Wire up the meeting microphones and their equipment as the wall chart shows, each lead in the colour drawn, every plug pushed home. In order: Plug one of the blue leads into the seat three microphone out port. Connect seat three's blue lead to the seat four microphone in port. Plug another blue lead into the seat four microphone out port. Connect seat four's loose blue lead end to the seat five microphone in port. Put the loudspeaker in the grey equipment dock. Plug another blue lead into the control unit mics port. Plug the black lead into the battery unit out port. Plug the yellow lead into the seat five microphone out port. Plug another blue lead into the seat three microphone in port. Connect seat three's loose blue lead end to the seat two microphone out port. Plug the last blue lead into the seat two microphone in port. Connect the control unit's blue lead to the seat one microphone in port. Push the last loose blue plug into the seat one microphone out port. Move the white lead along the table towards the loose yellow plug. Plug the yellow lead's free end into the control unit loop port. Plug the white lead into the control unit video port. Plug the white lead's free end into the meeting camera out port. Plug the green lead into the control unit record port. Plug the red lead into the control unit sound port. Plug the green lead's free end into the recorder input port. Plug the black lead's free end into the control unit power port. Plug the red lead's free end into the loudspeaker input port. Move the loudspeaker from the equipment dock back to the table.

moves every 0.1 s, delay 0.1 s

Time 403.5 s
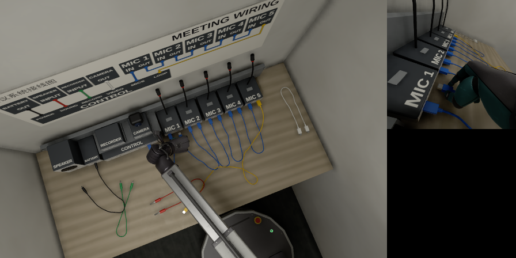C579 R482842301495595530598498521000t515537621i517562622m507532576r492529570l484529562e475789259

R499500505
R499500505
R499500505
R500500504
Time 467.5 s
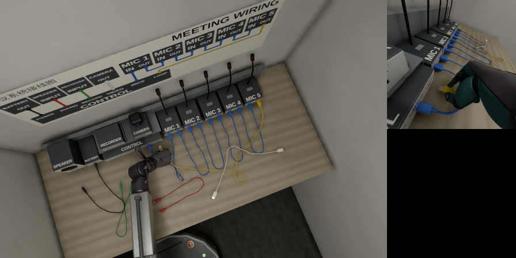C579 R459842285485594531596507526000t513534622i517559622m507532577r492529571l484529562e445787236

R497500506499505501500
R497500505499505500500
R497500505499505500500
R497500505499504501500
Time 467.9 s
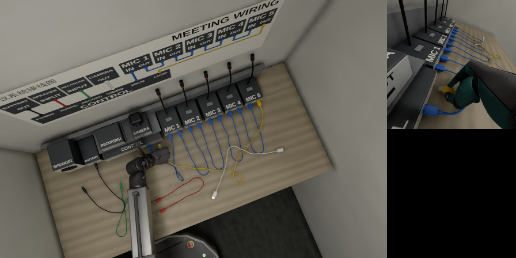C579 R457842287486594530598508519000t512534622i517559622m507532577r492529571l484529562e443787240

R498500505499503501500
R499500505
R499500505500500500500
R499500504
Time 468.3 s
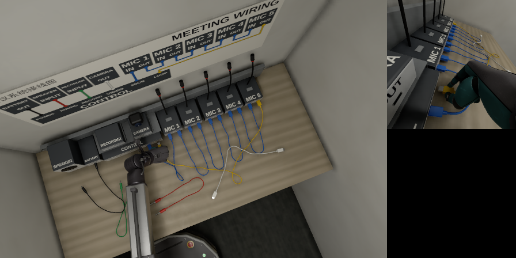C579 R456842289487595530599509515000t512534622i517559622m507532577r492529571l484529562e441787244

R499500504
R499500503
R499500503
R499500503
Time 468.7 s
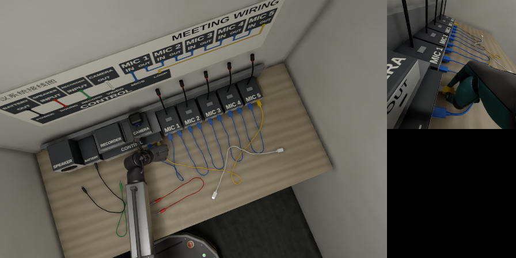C579 R456842291487594530598509515000t512534622i517559622m507532577r492529571l484529562e441787245

R499500503500501500500
R498500504
R498501505500502500500
R498501506500503500500
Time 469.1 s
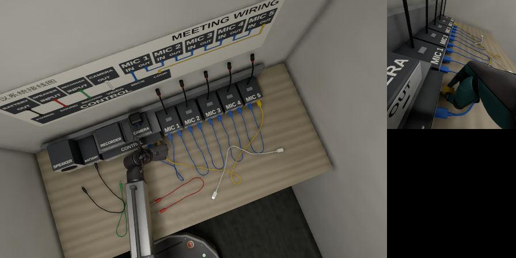C579 R456842292487595530599509514000t511534621i517559622m507532577r492529571l484529562e440787247

R497501506500503500500
R497501506500502500500
R496501507500502500500
R496502508500502500500
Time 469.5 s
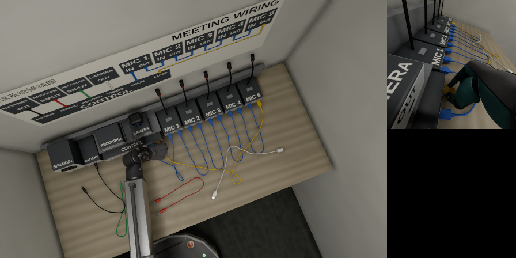C579 R455842293489595530599509510000t509535621i517559622m507532577r492529571l484529562e439787249

R495502509
R495502509
hold
R496502506
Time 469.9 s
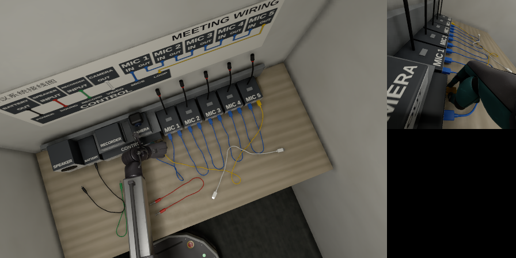C579 R455842295490595530599509508000t505537620i517560622m507532576r492529571l484529562e438787251

R499501501
hold
hold
R498501502500500500500
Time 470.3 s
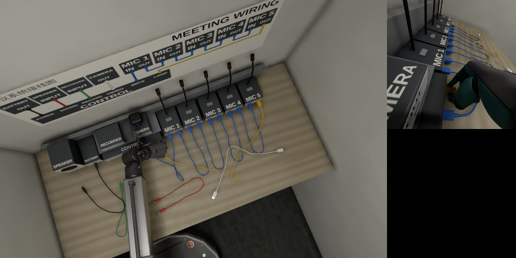C579 R455842294489595530599509508000t506537620i517560622m507532576r492529571l484529562e439787250

hold
hold
R497502501
R497504500
R498505501
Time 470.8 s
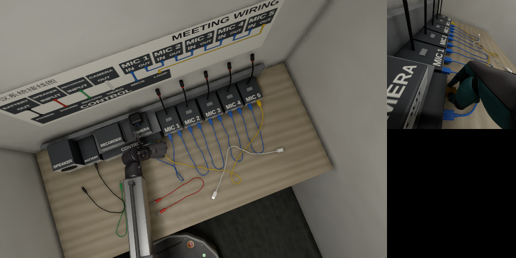C579 R455842294489595531599509508000t506537620i517560622m507532576r492529571l484529562e439787250

R497504503
R497503504
R496503505
R496504506501500501500
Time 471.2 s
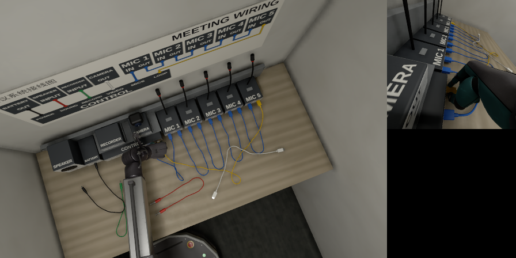C579 R455843294490595531599508508000t506537620i517560622m507532576r492529571l484529562e439788250

R496504507
R495504508500500500500
R500501501500500500500
R499502500
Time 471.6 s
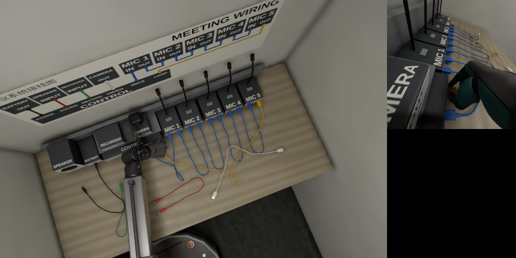C579 R455843295490595531599509507000t504538619i517560622m507532576r492529571l484529562e438788251

hold
hold
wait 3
R498504501
R498505500
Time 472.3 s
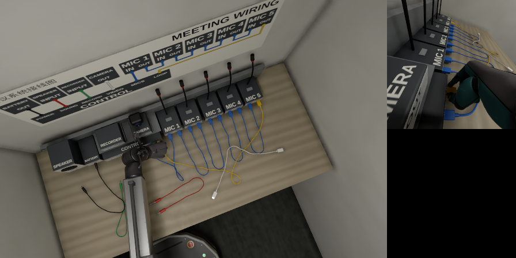C579 R455843294489594531599509507000t506537620i518560622m507532576r492529571l484529562e439788250

R498505501
R497505503
R497505504499501500500
R496505505
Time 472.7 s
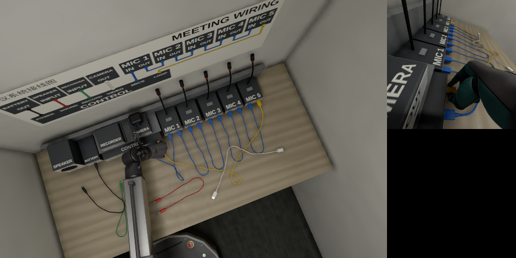C579 R455843294490594531599509506000t506537620i518560622m507532576r492529571l484529562e438788250

R496505506
R496505507500500500500
R495505508
R495505509
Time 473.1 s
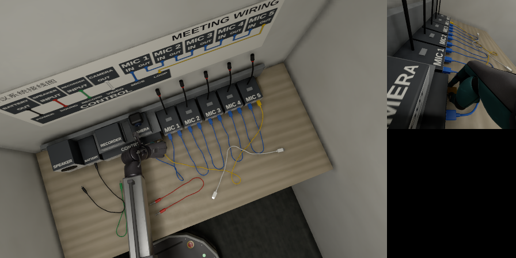C579 R455843295490595531600508505000t504538619i517560622m507532576r492529571l484529562e438788251

R500501501500500500500
hold
hold
hold
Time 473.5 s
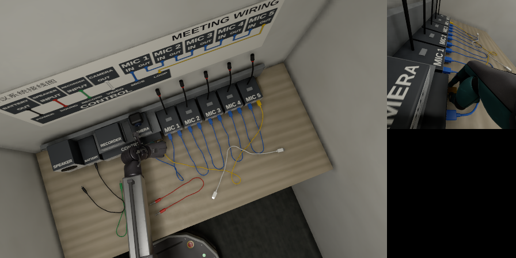C579 R455843295491595531600508505000t505537619i518559622m507532576r492529571l484529562e438788251

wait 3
R500503501
hold
R499503502
R499503503
R498503504500501500500
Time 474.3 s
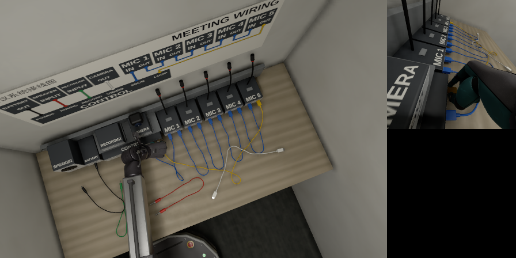C579 R455843295491595531600508505000t505537619i518559622m507532576r492529571l484529562e438788251

R498503505
R498503506
R497503507500500500500
R497504508500501500500
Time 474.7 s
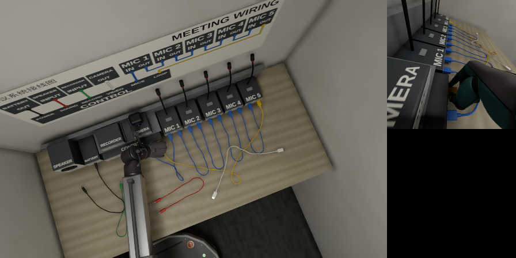C579 R455843295491595531600508504000t503538619i517559622m507532576r492529571l484529562e437788253

R497504509
R500502501
hold
hold
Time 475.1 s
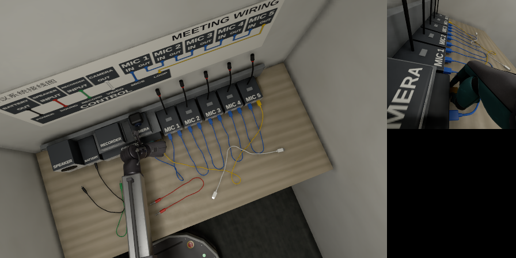C579 R455843295491595531600508502000t503538619i517559622m507532576r492529571l484529562e437788253

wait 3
R499503502
R499504502
hold
R498504504
R498504505500500500500
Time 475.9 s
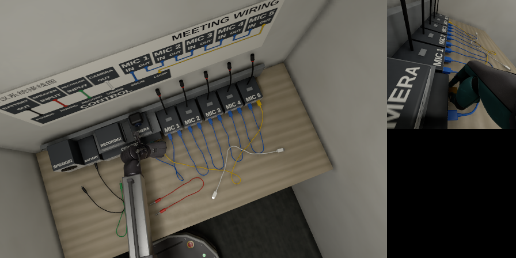C579 R455843295491595531600508503000t503538619i518559622m507532576r492529571l484529562e437788252

R498504506
R497504507500501500500
R497504508
R496504509
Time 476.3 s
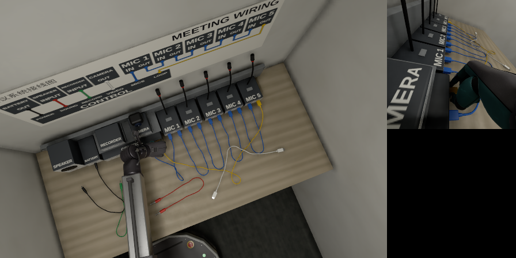C579 R455843296492595531600508501000t502538619i517559622m507532576r492529571l484529562e437788254

R500501501500500500500
R500503500
hold
hold
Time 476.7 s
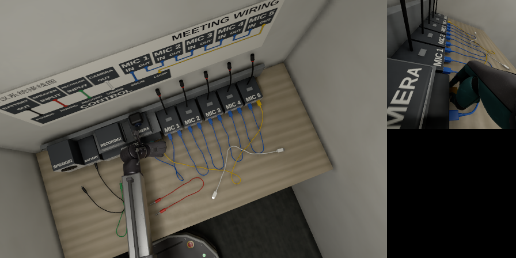C579 R455843295492595530600508501000t503538619i518559622m507532576r492529571l484529562e437788253

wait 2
R500504499
R501504496
R502503493
R503503491
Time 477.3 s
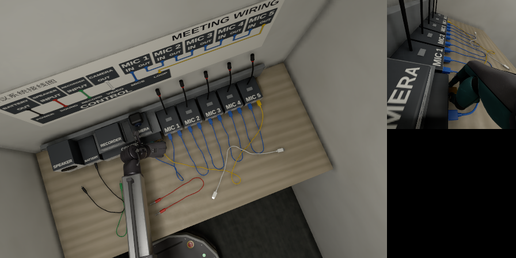C579 R455843295492595531600508501000t505537620i518559622m507532576r492529571l484529562e437788252

R503503489500500500500
R504502488
R504502487
R505501487
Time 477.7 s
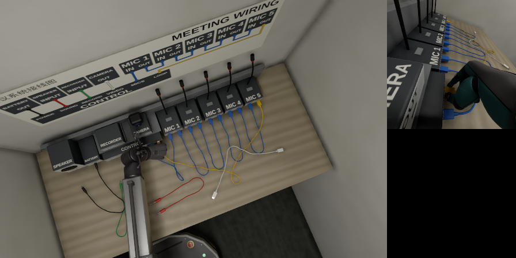C579 R455843293491595532600508502000t510534621i518558622m507532576r492529571l484529562e438788249

R505501487
R506501487
R504499490
R503500492
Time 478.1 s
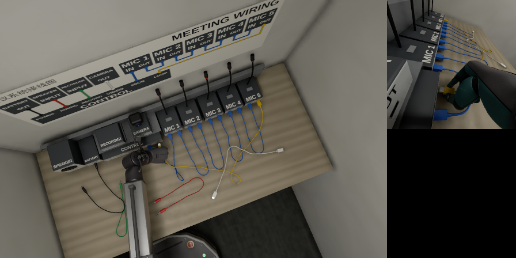C579 R457844287492595531600508501000t510533621i518558621m507532576r492529571l484529562e440788244

R502500492
R503500492
R503500492
R502500493
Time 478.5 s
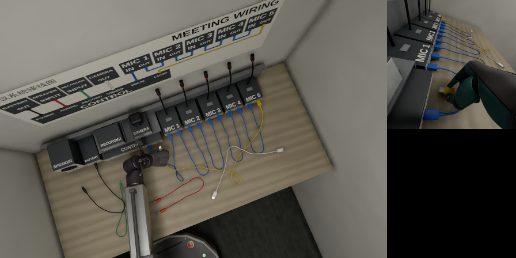C579 R459844284492595531600508501000t510533621i518558621m507532576r492529571l484529562e441788241

R501500496
hold
hold
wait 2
R502500496
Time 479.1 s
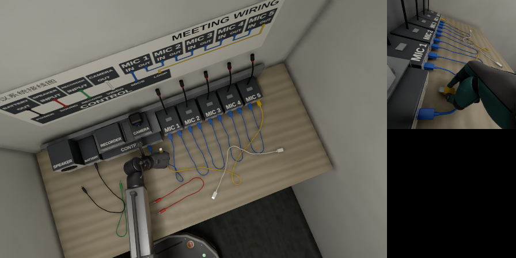C579 R459843282492595531600508501000t510533621i518558621m507532576r492529571l484529562e441788240

R504500491
R504500489
R503500491
R502500495
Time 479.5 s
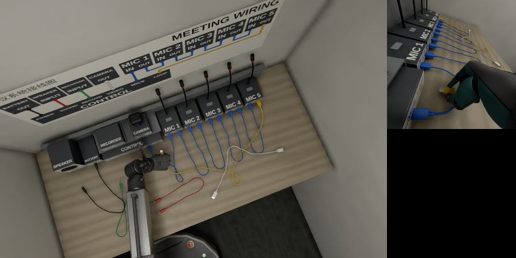C579 R460843279492595531600508501000t510533621i518558621m507532576r492529571l484529562e442787237

hold
hold
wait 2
R500491500
R501481498
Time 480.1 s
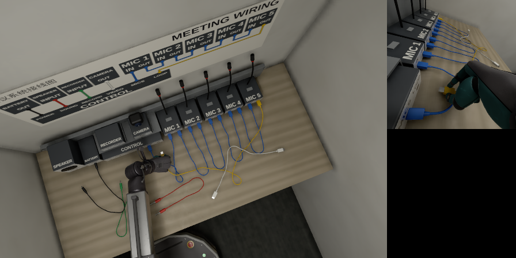C579 R461843278492595531600508501000t510533621i518558621m507532576r492529571l484529562e443786236

R505478489500499500500
R510481480500496500500
R511489478500490500500
R510496481500484500500
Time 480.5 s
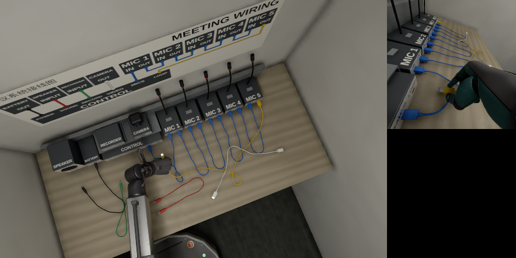C579 R463835273491595531600508505000t510533621i518558621m507532576r492529571l484529562e447779227

R509500483500481500500
R509500484500481500500
R509500484500481500500
R509500484500480500500
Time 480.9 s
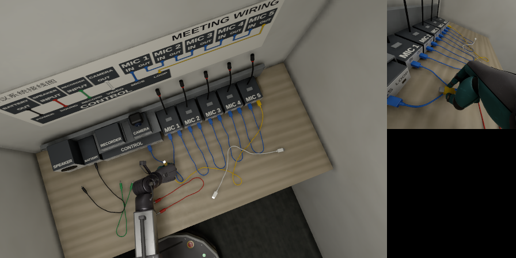C579 R466835266484595528596508528000t510533621i518558621m507532576r492529571l484529562e453779218

R509500484500480500500
R509500484500481500500
R509500484500481500500
R509500484500480500500
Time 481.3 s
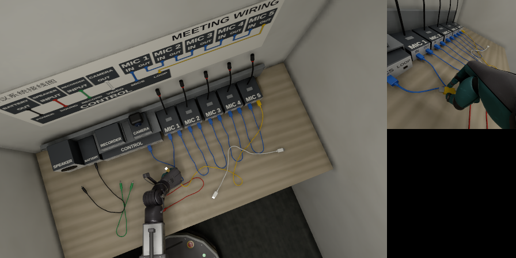C579 R470834259477595522584508553000t510533621i518558621m507532576r492529571l484529562e463778207

R508500485500481500500
R508500485500481500500
R508500484500480500500
R508501484500480500500
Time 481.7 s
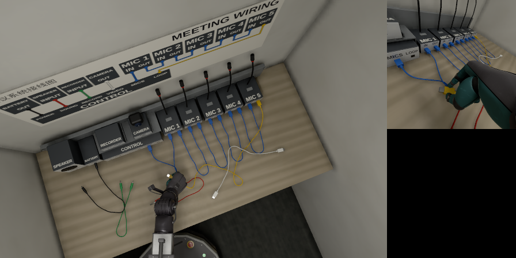C579 R473834252471595515566508575000t510533621i518558621m507532576r492529571l484529562e472778198

R508501484500480500500
R509501485500480500500
R508500485499481500500
R508500485499480500500
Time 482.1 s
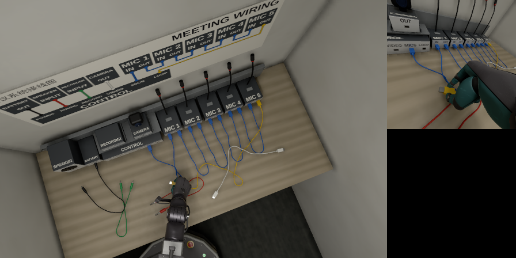C579 R477835244468595506539508592000t510533621i518558621m507532576r492529571l484529562e484778191

R507500485500480500500
R508500484500480500500
R508500484500480500500
R508500485500480500500
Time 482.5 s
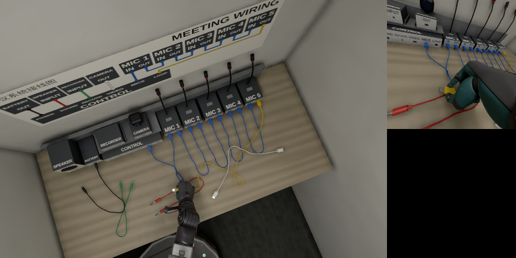C579 R481834237468595496512508599000t510533621i518558621m507532576r492529571l484529562e493778188

R507501485499480500500
R507501485499480500500
R508500485500480500500
R508500485500480500500
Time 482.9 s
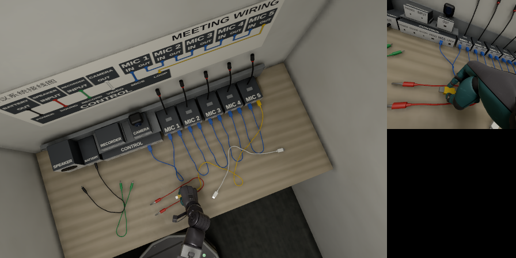C579 R484835230470595487484508598000t510533621i518558621m507532576r492529571l484529562e501778187

R507500484500480499500
R507501484499481499500
R507501483499482500500
R508504482499484500500
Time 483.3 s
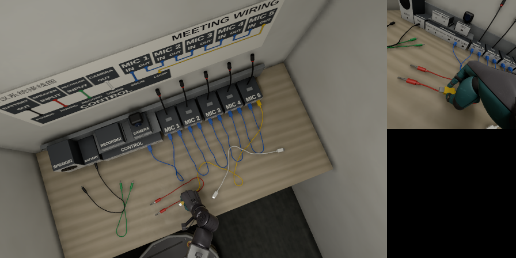C579 R487835223476595480457508590000t510533621i518558621m507532576r492529571l484529562e507778187

R508513483499490500500
R507522486
R504523493
R501519498500500500500
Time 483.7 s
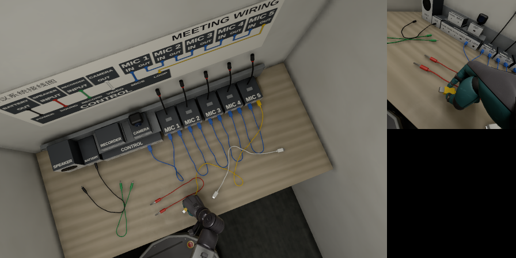C579 R491841216478595477447508584000t510533621i518558621m507532576r492529571l484529562e511784185

R500511501
hold
hold
hold
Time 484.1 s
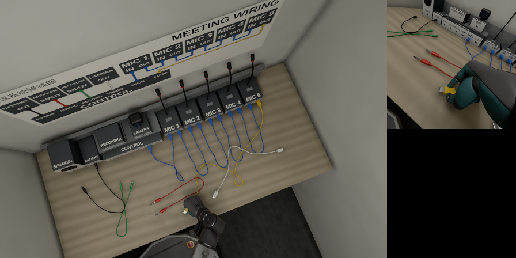C579 R491844216478595477447508584000t510533621i518558621m507532576r492529571l484529562e511786185

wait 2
R499501501
R498502501
R498503501
R499504501
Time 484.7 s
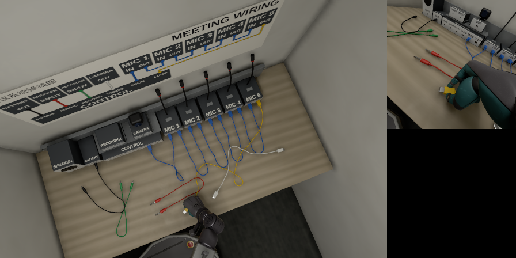C579 R491845216478595477447508584000t510533621i518558621m507532576r492529571l484529562e511787185

hold
hold
hold
Rt505516494i502486495r500500499l500500501
R500500501t501500500i500499500r500500501l500500501
